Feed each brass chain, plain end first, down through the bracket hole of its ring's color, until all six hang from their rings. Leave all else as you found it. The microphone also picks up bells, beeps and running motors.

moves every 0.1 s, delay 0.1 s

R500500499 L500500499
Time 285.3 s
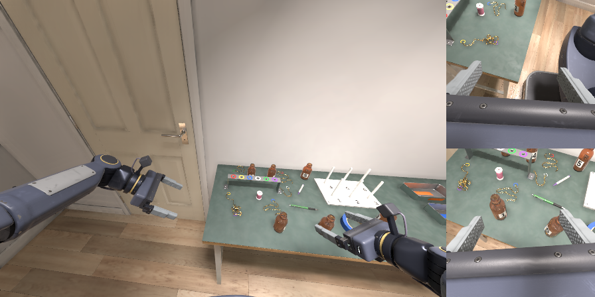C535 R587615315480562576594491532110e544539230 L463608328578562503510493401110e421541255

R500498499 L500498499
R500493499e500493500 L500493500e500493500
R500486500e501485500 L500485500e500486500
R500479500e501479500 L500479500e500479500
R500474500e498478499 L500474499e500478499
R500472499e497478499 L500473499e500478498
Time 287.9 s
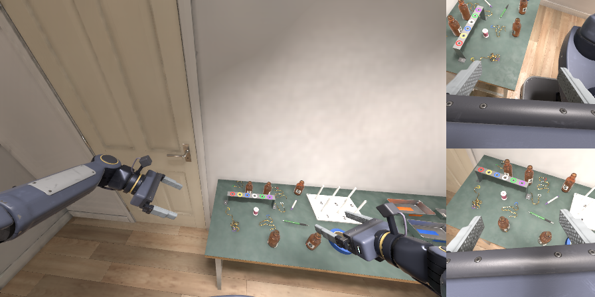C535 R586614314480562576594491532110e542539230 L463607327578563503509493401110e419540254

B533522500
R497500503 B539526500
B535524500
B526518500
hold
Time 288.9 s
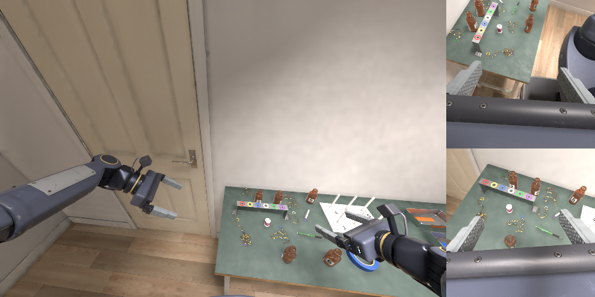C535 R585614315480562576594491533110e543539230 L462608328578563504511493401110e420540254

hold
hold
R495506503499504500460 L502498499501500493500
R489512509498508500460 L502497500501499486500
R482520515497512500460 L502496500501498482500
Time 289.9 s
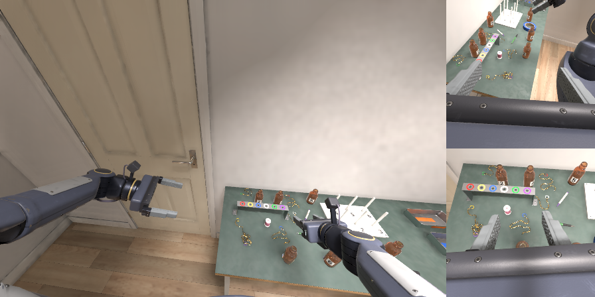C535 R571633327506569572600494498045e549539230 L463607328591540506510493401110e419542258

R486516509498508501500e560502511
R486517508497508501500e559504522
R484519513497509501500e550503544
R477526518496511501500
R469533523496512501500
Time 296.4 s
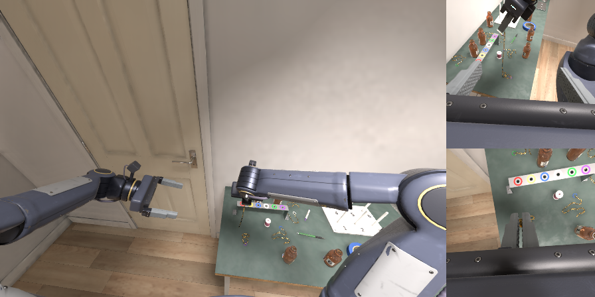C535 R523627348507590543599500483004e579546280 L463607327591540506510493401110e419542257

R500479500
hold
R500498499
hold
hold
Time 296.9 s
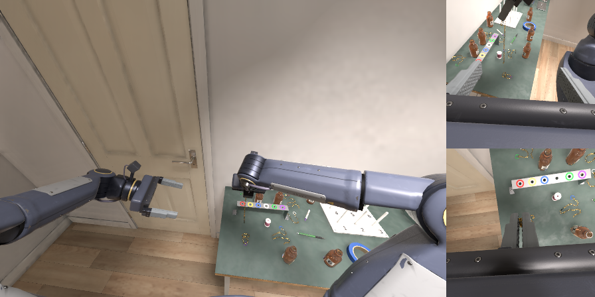C535 R523622348506590543599500485004e579545277 L463607327591540506510493401110e419542257

hold
hold
hold
hold
hold
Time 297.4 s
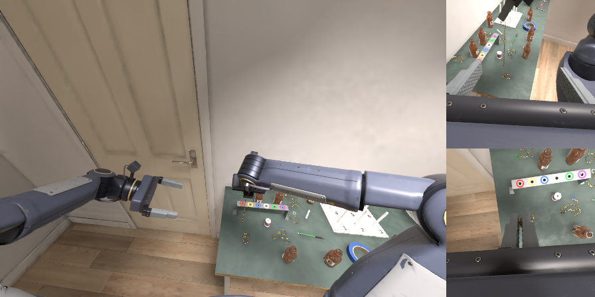C535 R523622348506590543599500485004e579545277 L463607327591540506510493401110e419542257

hold
hold
hold
hold
hold
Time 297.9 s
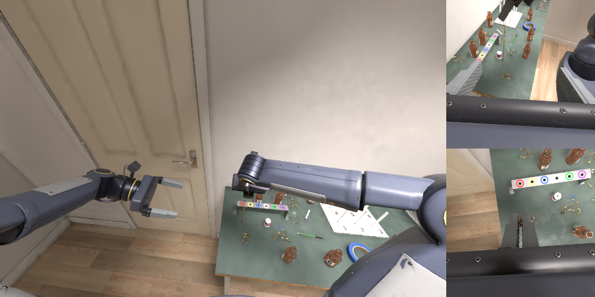C535 R523622348506590543599500485004e579545277 L463607327591540506510493401110e419542257

hold
hold
hold
hold
hold
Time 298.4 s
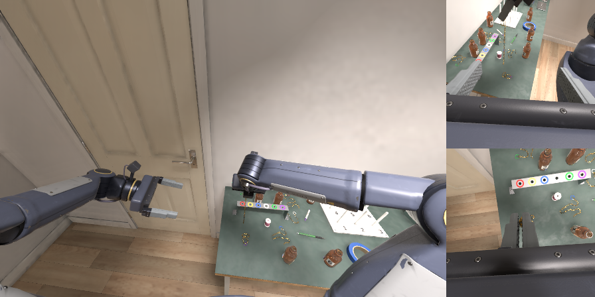C535 R523622348506590543599500485004e579545277 L463607327591540506510493401110e419542257

hold
hold
hold
hold
hold
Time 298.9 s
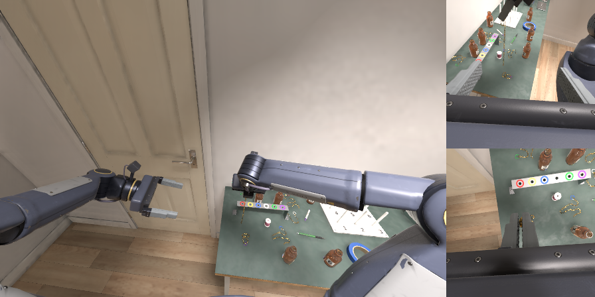C535 R523622348506590543599500485004e579545277 L463607327591540506510493401110e419542257

hold
hold
hold
hold
hold
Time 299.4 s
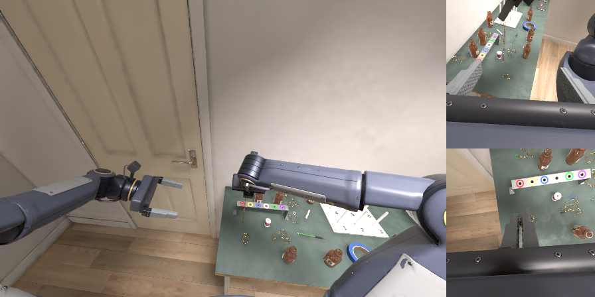C535 R523622348506590543599500485004e579545277 L463607327591540506510493401110e419542257

hold
hold
hold
hold
hold
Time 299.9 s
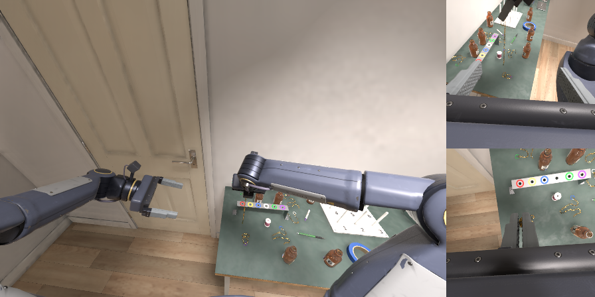C535 R523622348506590543599500485004e579545277 L463607327591540506510493401110e419542257

hold
hold
hold
hold
hold
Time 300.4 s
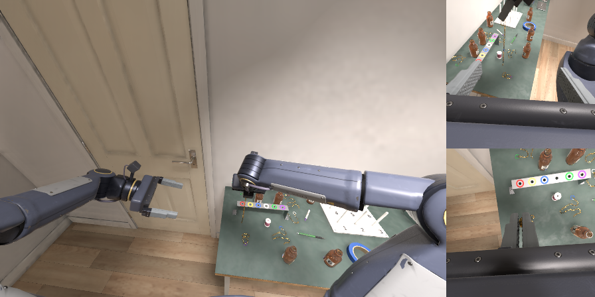C535 R523622348506590543599500485004e579545277 L463607327591540506510493401110e419542257

hold
hold
hold
hold
hold
hold
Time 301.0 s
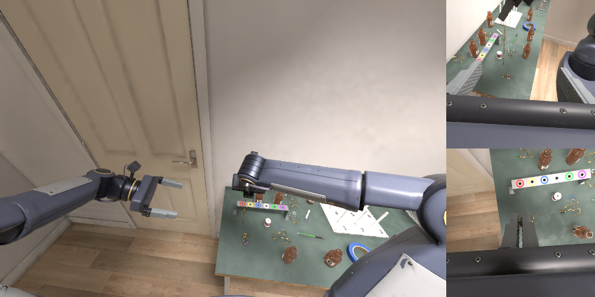C535 R523622348506590543599500485004e579545277 L463607327591540506510493401110e419542257

hold
hold
hold
hold
hold
hold
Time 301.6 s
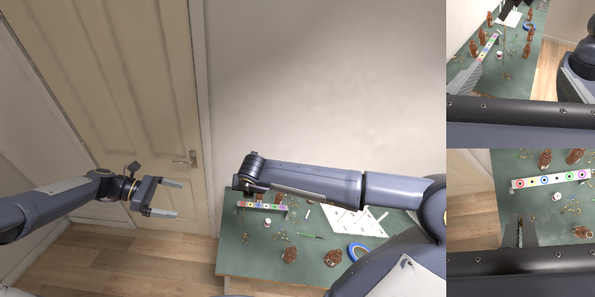C535 R523622348506590543599500485004e579545277 L463607327591540506510493401110e419542257

hold
hold
R502499503
R505500507
R507500513
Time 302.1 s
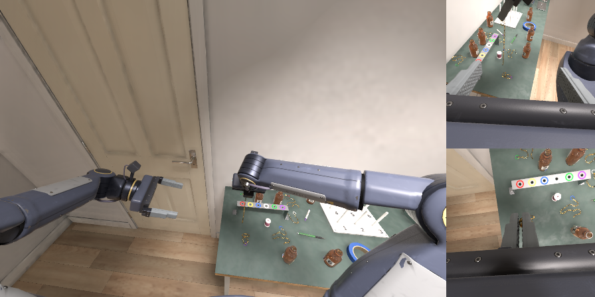C535 R524622349506590543599500485004e579546278 L463607327591540506510493401110e419542257

R509500517501500499500
R511500522502500499500
R514501526
R517501531502500500500e506509516
R518501533502500500500
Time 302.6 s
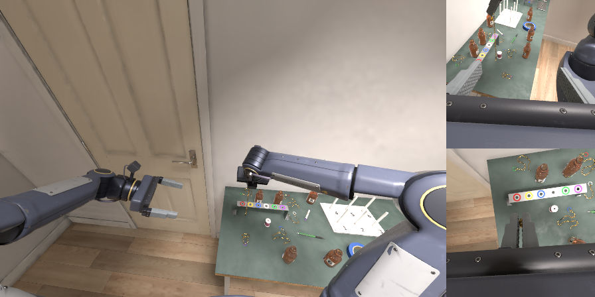C535 R530623362507589545599500485004e580549284 L463607327591540506510493401110e419542257

R517501533503500499500
R515501529
R512500524
R510500519502500500500
R508500514
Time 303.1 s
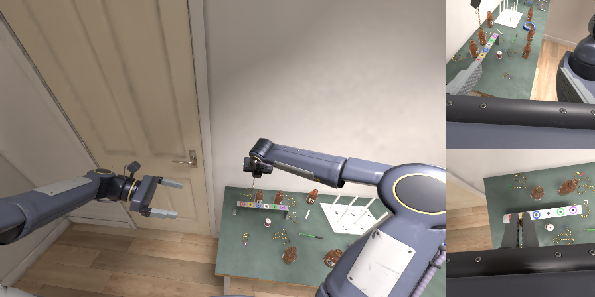C535 R539623377508588547599499484004e584552292 L465606328591540506510493401110e420541259

R506500509
R503499504
hold
hold
hold
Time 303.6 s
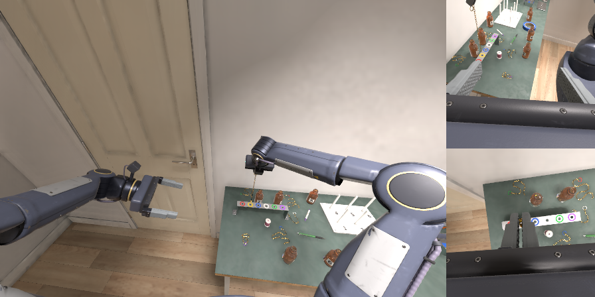C535 R540623380508587548599500484004e584553293 L465606328591540506510493401110e420541259

hold
hold
R499499499
hold
hold
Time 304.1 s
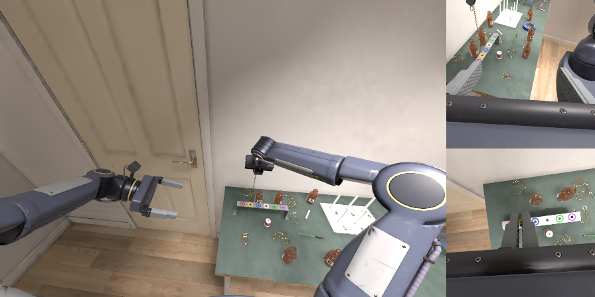C535 R540623380508587548599499484004e584553293 L465606328591540506510493401110e420541259

hold
hold
hold
hold
hold
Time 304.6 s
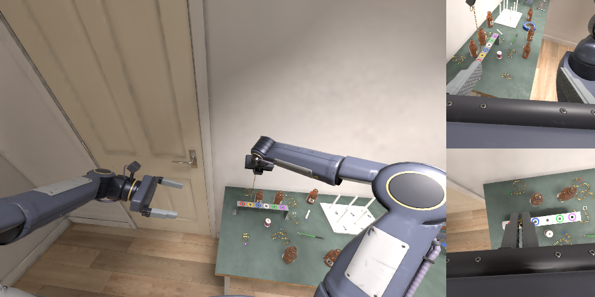C535 R540623380508587548599500484004e584553293 L465606328591540506510493401110e420541259

hold
hold
hold
R500499498
R499499497
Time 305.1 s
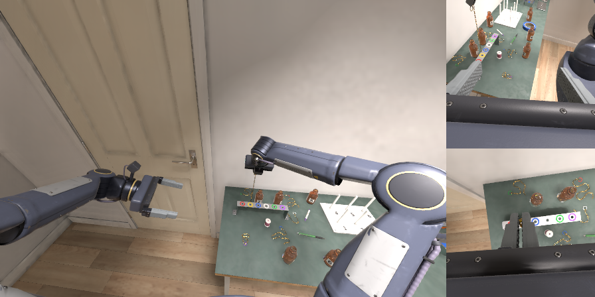C535 R540623380508587548599499484004e584553293 L465606328591540506510493401110e420541259

R499500496
hold
R500501497
R499501497
R499502497
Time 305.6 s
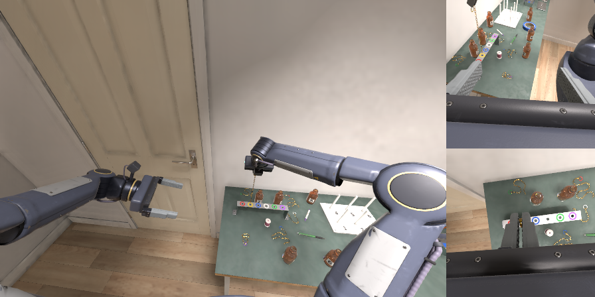C535 R539624379508587548599500484004e584553293 L465606328591540506510493401110e420541259

R499502497
R500503497
R500504498
R500505499
R500506499
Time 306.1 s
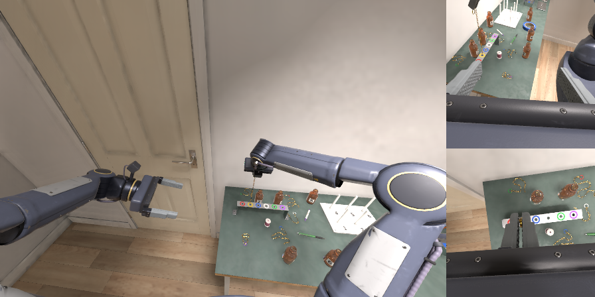C535 R539626378508587548599500484004e584553293 L465606328591540506510493401110e420541259

R500507499
R500510499
R500513499
R500515499
R500515499
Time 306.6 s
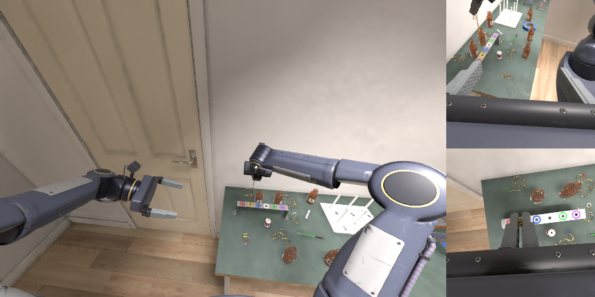C535 R539632379508587548599499484004e584554295 L465606328591540506510493401110e420541259

R500515499
R500509499
hold
hold
hold
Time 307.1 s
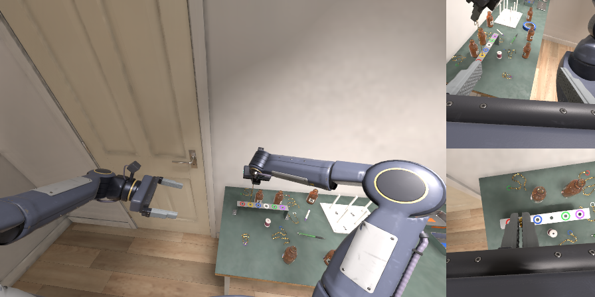C535 R539636378508587548599499484004e584555297 L465606328591540506510493401110e420541259

hold
hold
hold
hold
hold
hold
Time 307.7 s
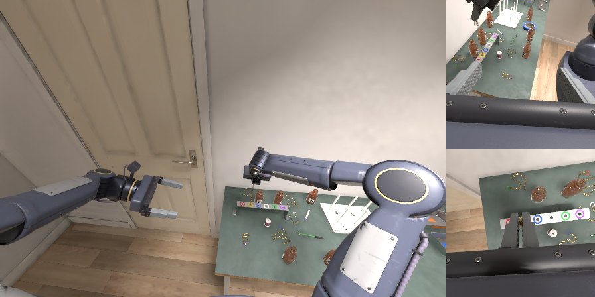C535 R539636378508587548599500484004e584555297 L465606328591540506510493401110e420541259

hold
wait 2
R501505499
R501513499
R500524499
R500532499
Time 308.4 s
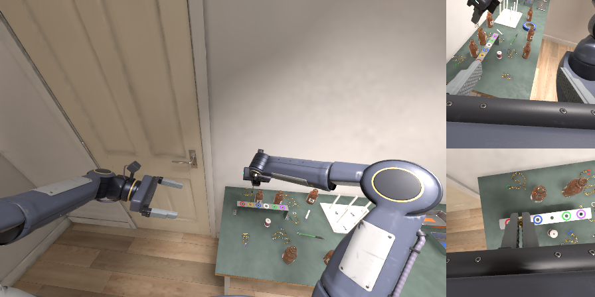C535 R537642378508587548599499485004e582557298 L463607327591540506510493401110e419542257

R500541499e500516520
R501546498e500519523
R501549498e498521525
R500549498e497522525
R502545498
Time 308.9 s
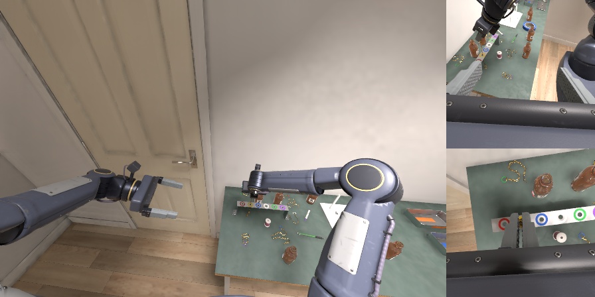C535 R539665378508588548599499484004e583566310 L465606328591540506510493401110e420541259

R504537497
R504526497
R502518498
R501508499
hold
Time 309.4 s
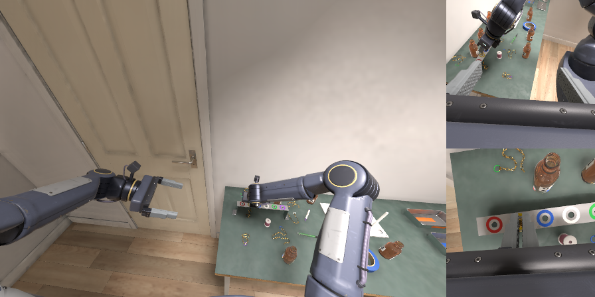C535 R540678378508587548599499484004e582573316 L465606328591540506510493401110e420541258

hold
hold
hold
hold
hold
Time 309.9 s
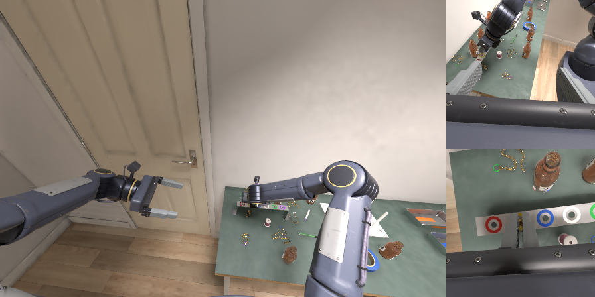C535 R540678378508587548599499484004e582573316 L465606328591540506510493401110e420541259

hold
hold
hold
hold
hold
